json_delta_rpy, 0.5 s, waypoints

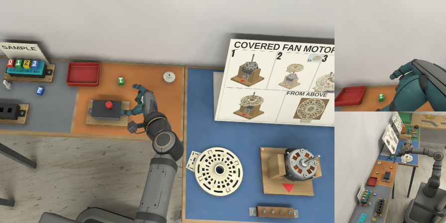R 541 -3 169, 12 80 -59, 99 -6 11, 48, tips 13 -2 104, 13 81 106, 5 36 63. Base. Camera 227 -179 959, 36 7 -93, 29 -96 4

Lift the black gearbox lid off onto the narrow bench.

{"arm": {"position": {"x": 4.3, "y": 5.6, "z": -61.2}, "rotation": {"roll": -3.4, "pitch": 6.3, "yaw": 17.0}, "grip": 0.60, "index": {"index_x": -0.8, "index_y": -0.6, "index_z": -0.5}, "middle": {"middle_x": 0.0, "middle_y": 0.0, "middle_z": 0.1}}, "base": {"forward": 0.0, "left": 0.1, "turn_left": 0.0}}
